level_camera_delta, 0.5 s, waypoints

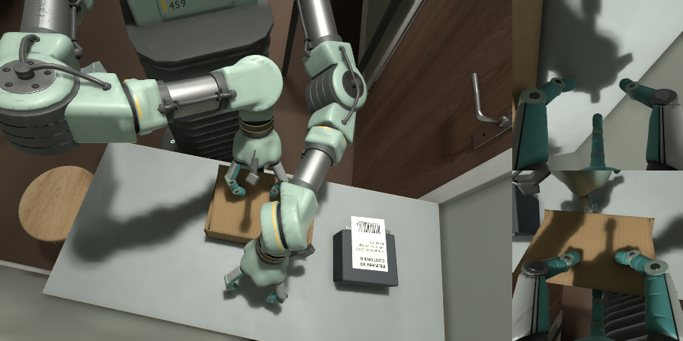R 27 591 216, 6 93 -35, -81 25 53, 62, tips 0 -38 146, 33 19 147, -35 20 147. L 22 685 25, -17 93 -32, 71 -11 -70, 73, tips 0 45 147, 39 -22 146, -38 -22 147. Base. Camera 1534, 4 92 38, 100 -4 0

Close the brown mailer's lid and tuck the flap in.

R501531504499500500513t500493500i507505500m497502500 L500500500500500500501t500500500i500500500m500500500 B500500500
